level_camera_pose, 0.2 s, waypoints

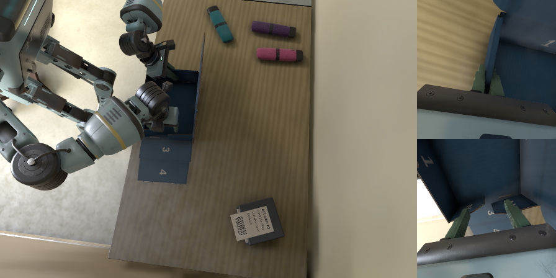R -148 905 339, -1 100 -1, 100 1 -8, 71. L -124 945 559, 51 86 -4, -8 0 -100, 8. Base. Camera 986, 0 95 31, 100 0 0
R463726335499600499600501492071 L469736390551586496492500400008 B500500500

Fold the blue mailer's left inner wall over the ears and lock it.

R463724334499600499600501492071 L469737390551586496493500400000
